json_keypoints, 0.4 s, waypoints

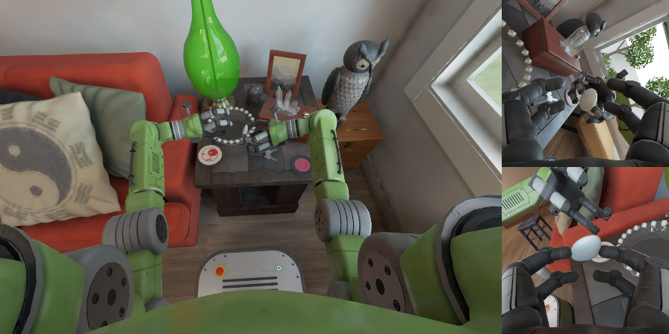R 532 -4 668, 8 95 -31, 93 -19 -33, 32, tips 18 -24 130, 18 24 131, -18 18 128, -18 -17 128. L 568 46 709, 30 -94 -15, -39 -27 88, 54, tips 18 35 135, 18 -35 135, -18 -35 135, -18 35 135. Camera 100 -4 1201, 51 -3 -86, -5 -100 0
{"right": {"points": [522.5, -117.5, 705.6, 508.4, 0.9, 676.6, 556.1, -8.8, 659.6], "thumb": [18.4, -23.6, 130.4], "index": [18.4, 23.9, 130.5], "middle": [-18.4, 17.7, 128.0], "ring": [-18.4, -17.1, 128.1]}, "left": {"points": [533.0, 159.5, 727.8, 554.2, 36.6, 741.9, 582.8, 56.2, 676.6], "thumb": [18.4, 35.1, 135.0], "index": [18.4, -34.8, 134.5], "middle": [-18.4, -35.4, 134.9], "ring": [-18.4, 34.8, 135.0]}}

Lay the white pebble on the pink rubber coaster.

{"right": {"points": [520.5, -145.6, 717.9, 505.8, -41.2, 657.7, 540.6, -48.2, 648.3], "thumb": [18.4, -19.2, 128.5], "index": [18.4, 17.3, 127.9], "middle": [-18.4, 17.9, 127.9], "ring": [-18.4, -17.5, 128.0]}, "left": {"points": [526.2, 240.5, 770.2, 540.6, 115.9, 765.8, 574.8, 143.8, 706.6], "thumb": [18.4, 35.0, 135.0], "index": [18.4, -34.7, 134.8], "middle": [-18.4, -36.1, 135.1], "ring": [-18.4, 35.9, 134.9]}}
